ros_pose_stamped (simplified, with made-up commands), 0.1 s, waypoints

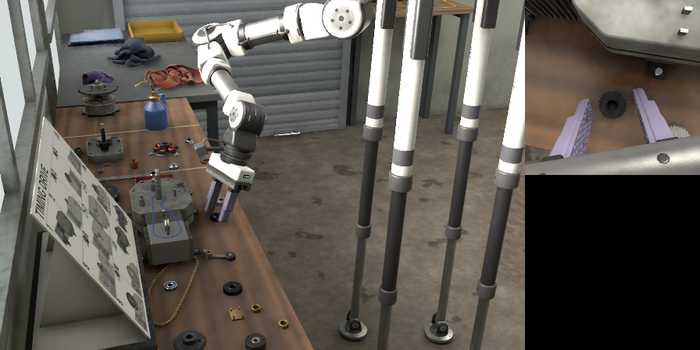R 554 280 18, 32 22 -92, 58 -81 1, 45. Base. Camera 491 1485 690, -3 -90 -43, -100 3 0
pose: {position: {x: 0.5541, y: 0.2804, z: 0.0180}, orientation: {x: -0.934, y: -0.300, z: -0.188, w: 0.056}}
gripper: {position: 0.0454}
base: {forward: 0.0000, left: 0.0000, turn_left: 0.000}

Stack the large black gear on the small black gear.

pose: {position: {x: 0.5541, y: 0.2802, z: 0.0185}, orientation: {x: -0.934, y: -0.300, z: -0.187, w: 0.056}}
gripper: {position: 0.0000}
base: {forward: 0.0002, left: -0.0004, turn_left: 0.000}
